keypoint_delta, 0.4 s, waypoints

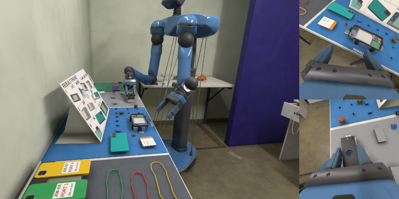R -126 387 1373, 15 68 -71, -98 1 -20, 47. L 91 355 934, -66 64 -38, -50 0 87, 94. Base. Camera 438, 1 29 96, 100 -4 0

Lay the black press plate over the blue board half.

R500504500512500502488500498 L500500500
